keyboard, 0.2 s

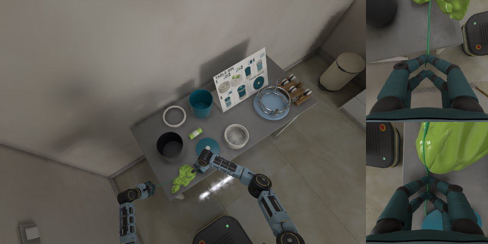R 1 1293 225, -13 99 -11, -66 0 75, 0, tips 19 -3 132, 19 8 132, -19 5 132, -19 -5 132. L -303 1229 102, 35 90 27, 36 13 -92, 0, tips 18 5 131, 19 -4 132, -19 -5 131, -19 4 132. Base. Camera 1313, -8 91 40, 100 9 0

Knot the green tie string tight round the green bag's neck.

R> thumb 0 5 -5 index 0 -7 -8 middle 0 -6 -8 ring 0 6 -8
